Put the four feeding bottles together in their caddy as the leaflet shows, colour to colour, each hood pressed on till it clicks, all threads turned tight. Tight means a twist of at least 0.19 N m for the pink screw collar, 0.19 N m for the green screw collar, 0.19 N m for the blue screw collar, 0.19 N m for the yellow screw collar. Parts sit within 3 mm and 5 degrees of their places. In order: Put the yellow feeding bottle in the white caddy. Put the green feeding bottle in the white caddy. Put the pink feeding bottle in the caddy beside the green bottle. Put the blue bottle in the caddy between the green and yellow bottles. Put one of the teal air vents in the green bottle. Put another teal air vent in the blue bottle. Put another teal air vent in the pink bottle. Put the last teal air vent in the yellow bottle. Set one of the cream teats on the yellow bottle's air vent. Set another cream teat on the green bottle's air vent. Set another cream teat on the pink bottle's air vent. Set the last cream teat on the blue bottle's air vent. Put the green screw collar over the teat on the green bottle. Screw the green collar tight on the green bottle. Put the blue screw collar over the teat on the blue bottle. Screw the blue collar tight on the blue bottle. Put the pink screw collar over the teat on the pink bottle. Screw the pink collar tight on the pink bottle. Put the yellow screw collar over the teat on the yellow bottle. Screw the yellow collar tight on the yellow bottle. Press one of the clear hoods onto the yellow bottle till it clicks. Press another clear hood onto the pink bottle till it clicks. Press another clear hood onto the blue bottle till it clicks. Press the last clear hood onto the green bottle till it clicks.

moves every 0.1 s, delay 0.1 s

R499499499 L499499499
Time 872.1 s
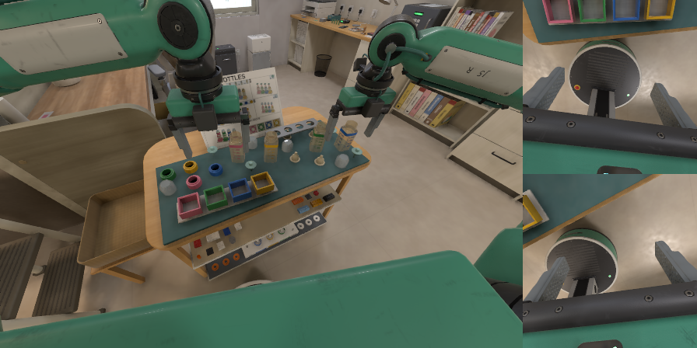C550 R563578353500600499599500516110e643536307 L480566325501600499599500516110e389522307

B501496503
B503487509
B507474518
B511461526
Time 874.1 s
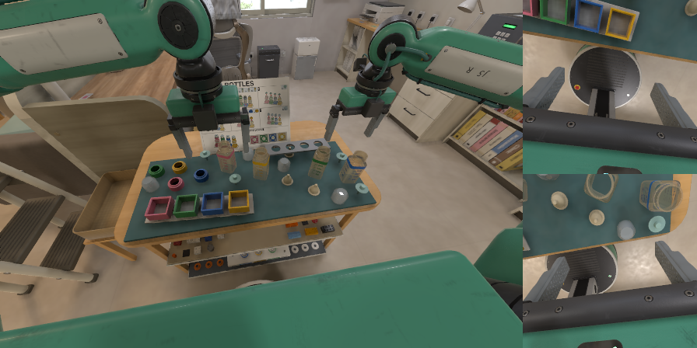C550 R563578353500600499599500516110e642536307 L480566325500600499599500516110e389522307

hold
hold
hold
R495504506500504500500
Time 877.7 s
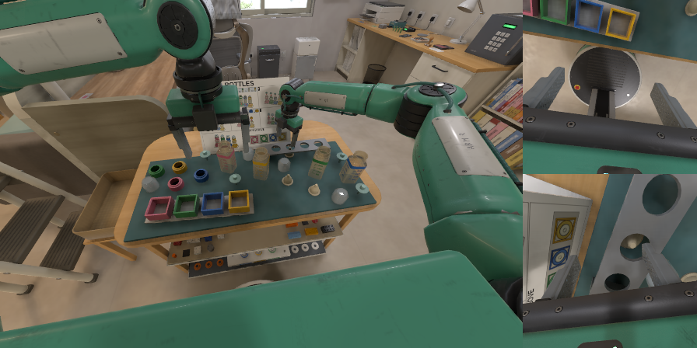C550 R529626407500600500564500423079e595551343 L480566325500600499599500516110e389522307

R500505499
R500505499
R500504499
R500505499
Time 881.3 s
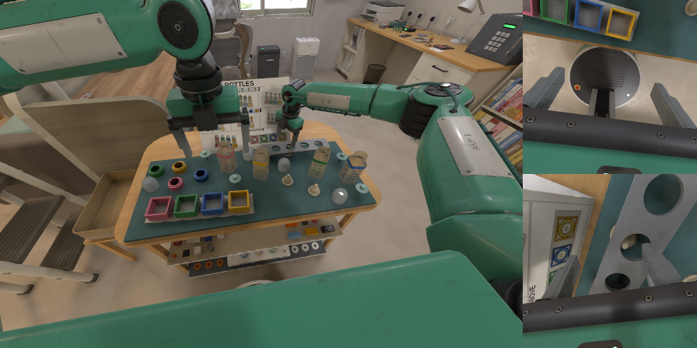C550 R529626407499600502564502423079e598551342 L480566325500600499599500516110e389522307

hold
hold
R501499499500506500496 L504506507500502500496
R503499499500514500485 L509513517500505500489
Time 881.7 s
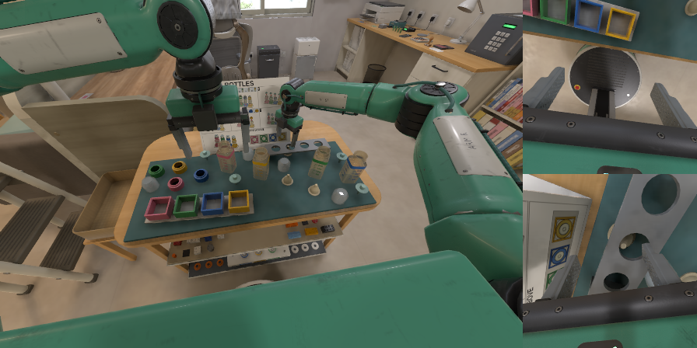C550 R529626407499600500564501423079e596551343 L480566325500600500599500515110e389522307

R506500500500524500500 L515523529500508500500
R507499500500530500490 L520529538500510500491
R507499499500533500500 L523533543501511500500
R507498499500531500496 L524535544501511500492e529521520
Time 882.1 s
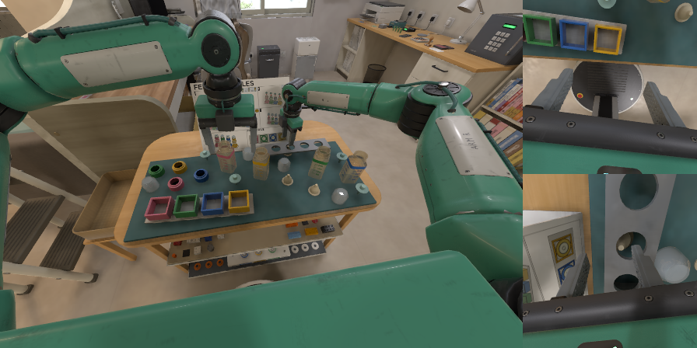C550 R532626407500600500532500405054e597551343 L487576338500600499600500503090e396528313

R506498499500524500500 L524535545501512500500e531522519
R504498499500517500500 L524535545501512500493e533524518
L523534544501512499500e534523516
R500499499500502500500 L520531540501511499497
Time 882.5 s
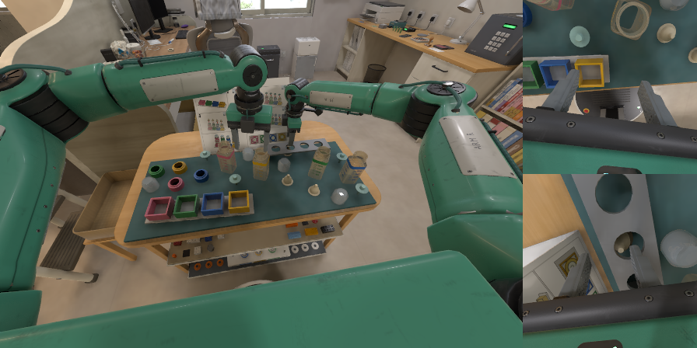C550 R534626407500600500500500400050e598550342 L497592357500600499599500486075e409537321

R499499499500500500500 L515523530501508499500
L510515519501505500500
L505506509
hold
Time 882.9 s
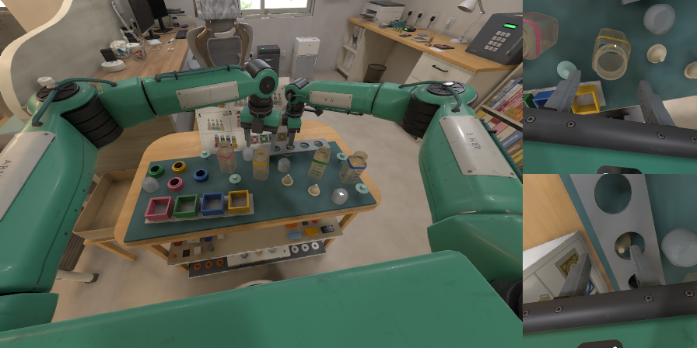C550 R534626407500600500500500400050e598550342 L503601369500600499597500476072e419544325

hold
L499499499
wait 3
L499498498
hold
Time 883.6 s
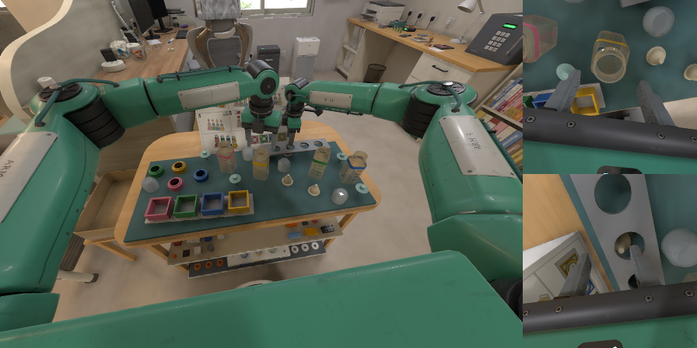C550 R534626407500600500500500400050e598550342 L503601369500600500597500476072e420544326

hold
hold
R500500499
R499502499
R499504499
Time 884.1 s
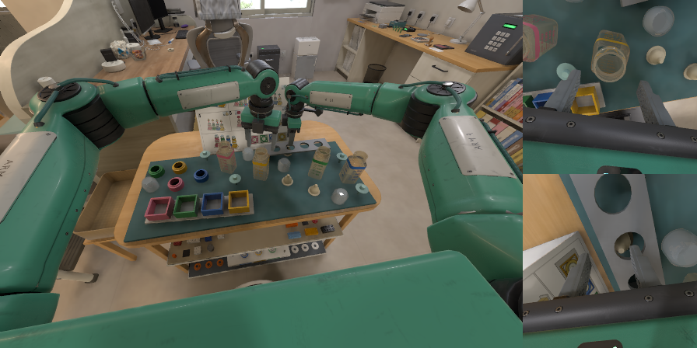C550 R534626407500600500500500400050e598550342 L503601369500600500597500476072e420544326

R499505499
R500505499
R500505499
R499504499
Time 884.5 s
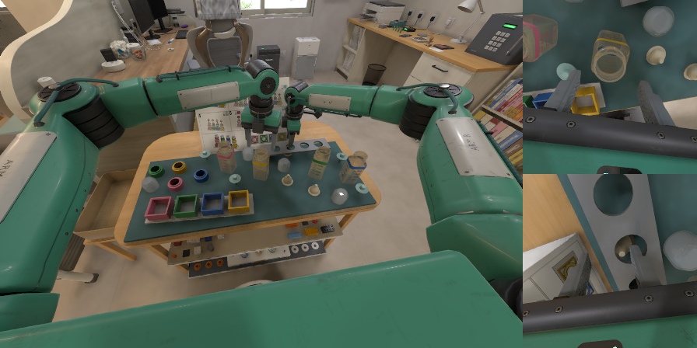C550 R534629407500600500500500400050e598551342 L503601369500600500597500476072e420544326

R499504499
R499505499
R500505499
R500505499
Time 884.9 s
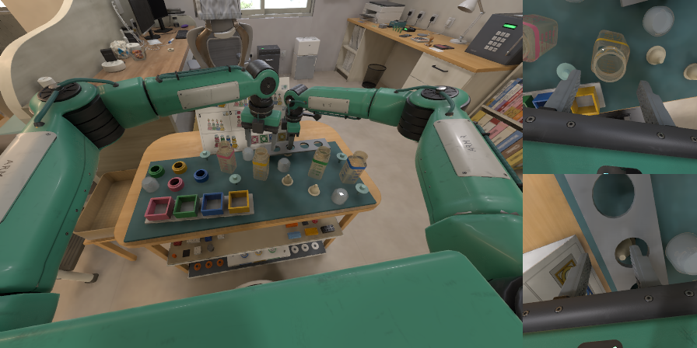C550 R534631407500600500500500400050e598553342 L503601369500600500597500476072e420544326

R500504499
R499504499
R499504499
R499505499
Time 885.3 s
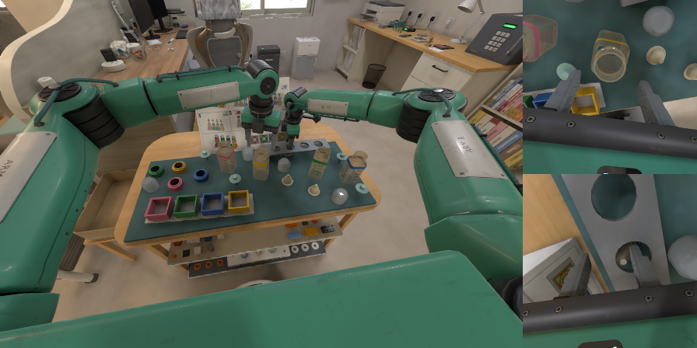C550 R534634407500600500500500400050e597554342 L503601369500600500597500476072e420544326

R500505499
hold
hold
hold
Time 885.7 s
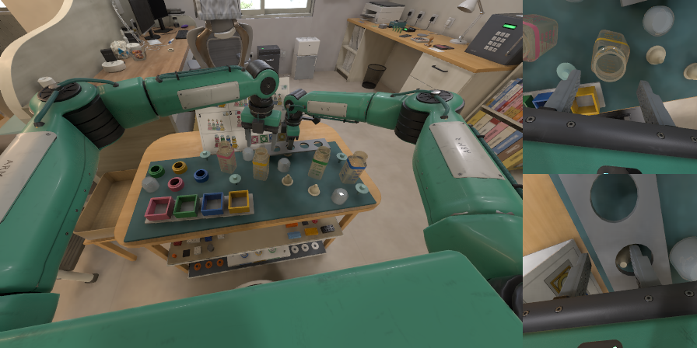C550 R534635407500600500500500400050e597555343 L503601369500600500597500476072e420544326

R499501500501500500500
R499501501506500500500
R499501503510500500500e505495498
R500501505514500499500
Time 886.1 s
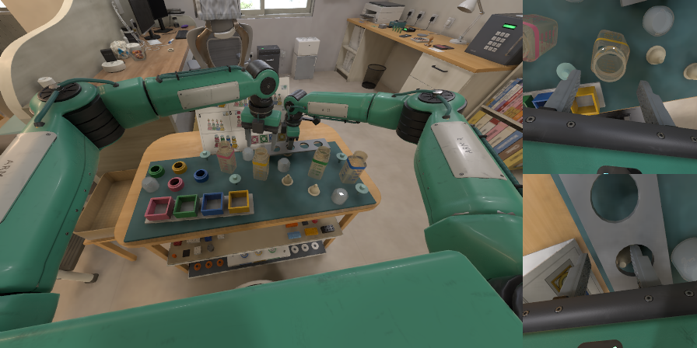C550 R534635408499600505500505400051e598555343 L503601369500600500597500476072e420544326

R500500507516500499500
R500500508517500500500 L499500500
R500499507516500500500
R500499507516500500500
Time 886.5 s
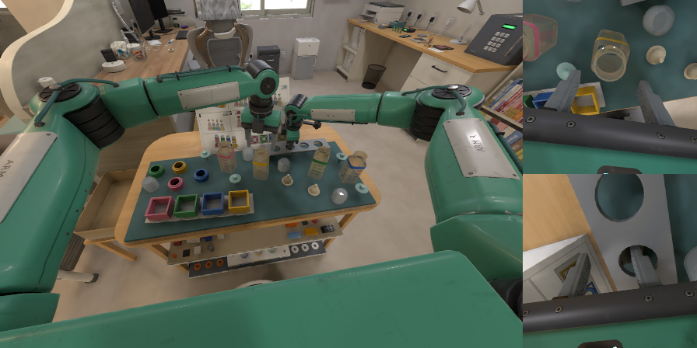C549 R534634410500597525500525403051e602551341 L503601369500600500597500476072e420544326

R500498507517501500500
R501498507517501500500
R500498506517500499500
R500498506516500499500
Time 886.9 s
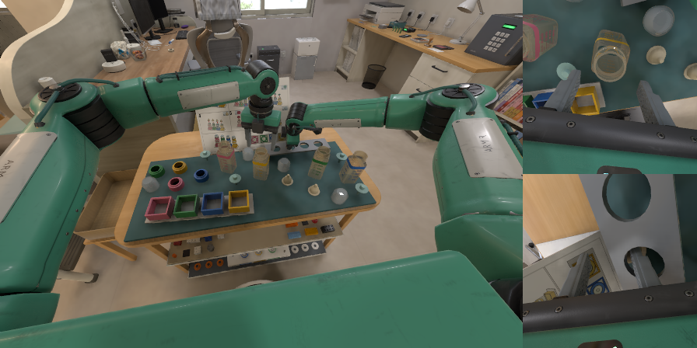C549 R534633413500589546500546411051e606550339 L503601369500600500597500476072e420544326

R500498505515500500500
R500499503509500500500
hold
hold
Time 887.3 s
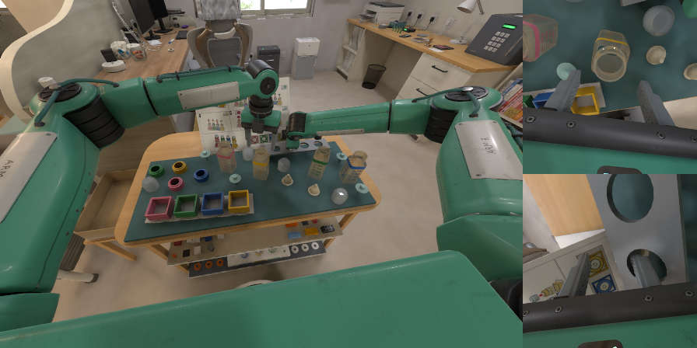C549 R534632414500580560500560420051e608551338 L503601369500600500597500476072e420544326

R500499500
R500496498
R500489493
R499482488e504489497
R499478484
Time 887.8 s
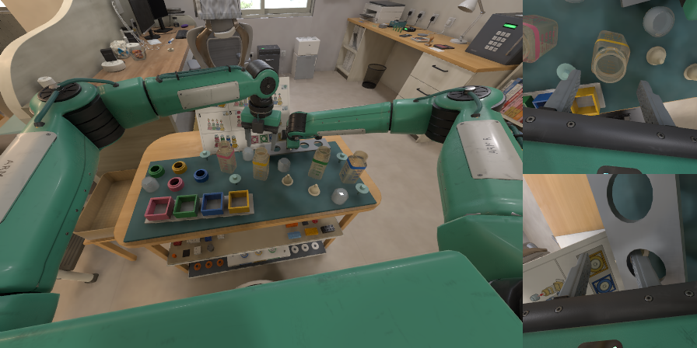C550 R534631412500580560500560420051e609550337 L503601369500600500597500476072e420544325

R499478484498500500500
R500486492488500500500
R500496500477500500500
R499502505468500500500
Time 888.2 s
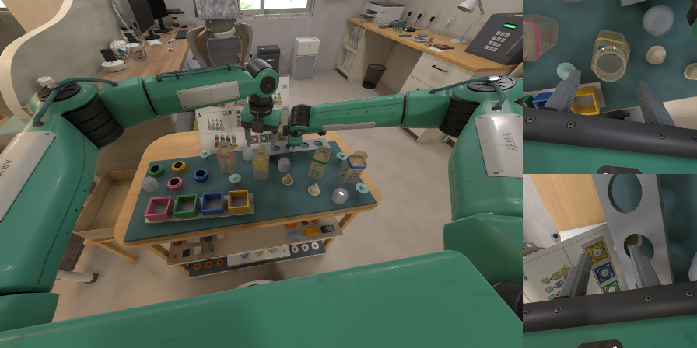C550 R534623407500584555500555416050e611545336 L503600369500600500597500476072e420544326

R498502505465500500500
R498500504469500501500
R498499502476500501500
R499498500487500500500
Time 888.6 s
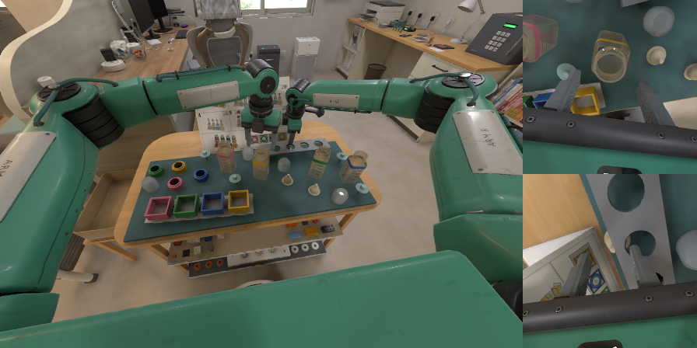C550 R534624410500599512500512401050e600546341 L503600369500600500597500476072e420544325

hold
R499499498500500500500
R499499499500500500500
R500499499
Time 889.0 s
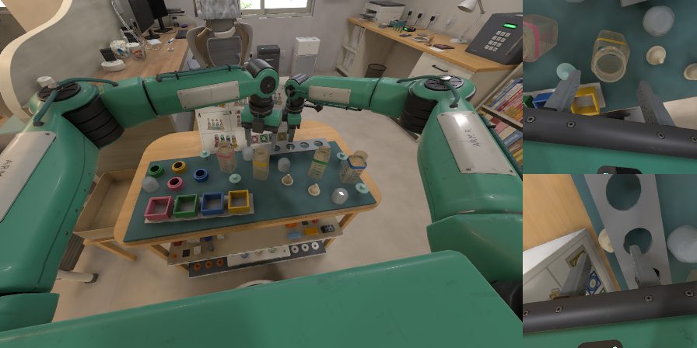C550 R534624410500600500500500400050e596548343 L503600369500600500597500476072e420544326

R500497498500499500500
R503490493500495500500
R507479487500490500505
R513466479501483500500
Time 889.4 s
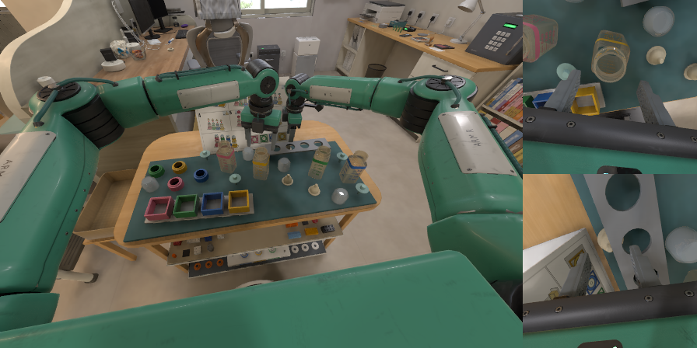C550 R534622409500600500503500400050e597547342 L503600369500600500597500476072e420544325

R518458472500477499505
R523459464500470499500e535480480
R526466459500465500505e539483476
R528477456499463500500e540492474
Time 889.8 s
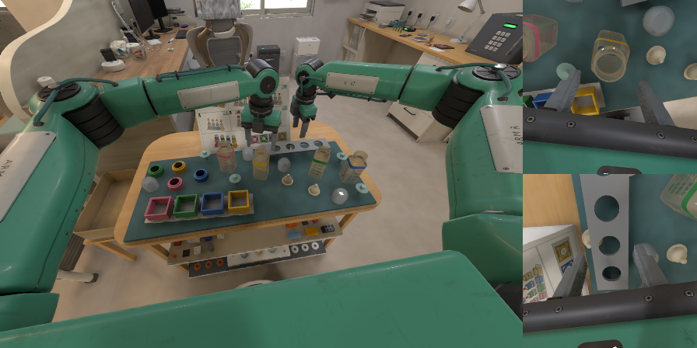C550 R542607399500600501534501406060e610539335 L503600369500600500597500476072e420544326

R529487456499463499505
R527494458499464499500
R525498461499467499500
R519499470499475499500
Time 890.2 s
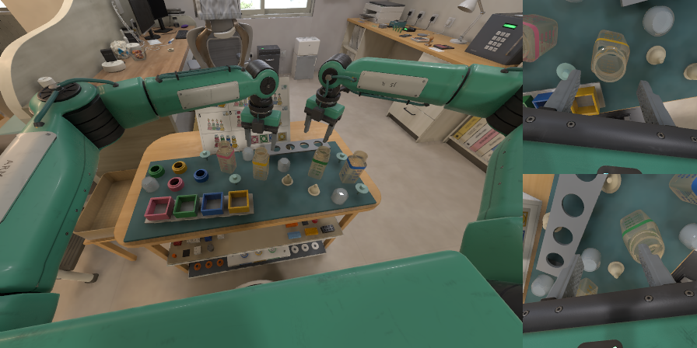C550 R553601381500600501577501436070e627538324 L503601369500600500597500476072e420544326

R512499479500483500500 L499501499
R505499490500491500500 L499511502501502500500
R501499496499497500503 L499524505
R499499499499500499500 L499533504500501499500e502517502
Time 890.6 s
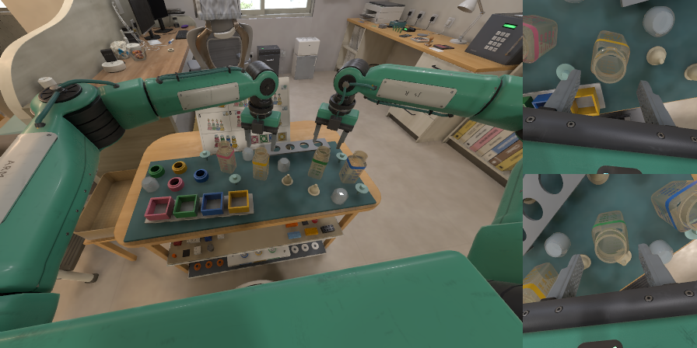C550 R559601372499600501591501459070e635540317 L502602369500600500597500475072e420545326

L500537501
L499533499
L500526498
R500499499 L499514499
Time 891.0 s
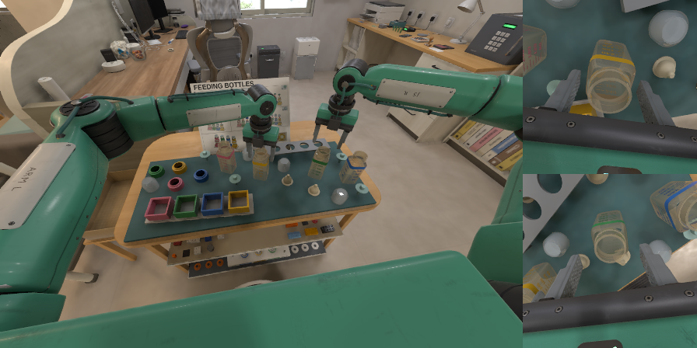C550 R559601372500600500591500459073e634540317 L503617370500600500597500474072e420553326

L499504499500500500477
hold
hold
hold
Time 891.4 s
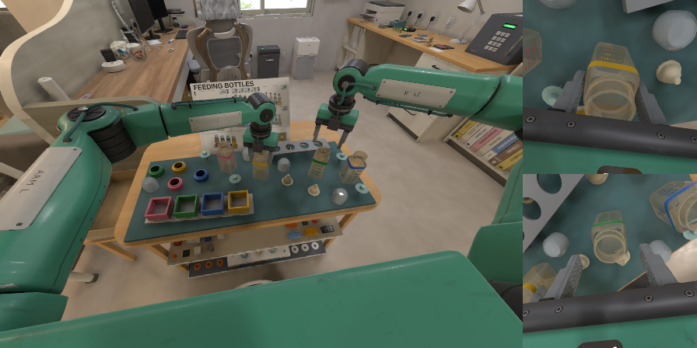C550 R559601372500600500591500459073e634540317 L502621370500600500597500474055e420555327

L500497499
L500490499
L499482498
L495480491500498500500
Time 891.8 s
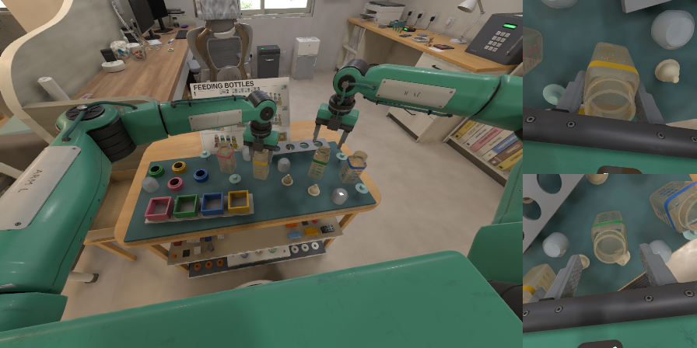C550 R559601372500600500591500459073e634540317 L503619370500600500597500474055e420555326

L490482483500495500500
L483481471500492500500e475488493
L478479461500489500500e469483490
L474480453500486500500
